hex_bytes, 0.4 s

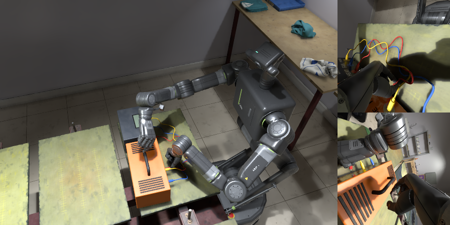R -117 1080 792, -44 85 -29, 54 -1 -84, 17, tips 15 24 124, 15 70 126, 6 43 74, -10 40 66, -21 39 59. L 26 1264 799, -34 87 -36, -10 -42 -90, 0, tips 15 -37 124, 16 -54 126, 7 -44 72, -10 -40 64, -21 -39 58. Base. Camera 1286, 1 73 68, 100 -1 0

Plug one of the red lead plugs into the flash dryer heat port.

800800800800800800D298008008008008008008008008008008008008008008007E17FA7B381F7DA7A1FFF80482B80C8017DB8128017FE7CE8018017DF8007F37EC800800800
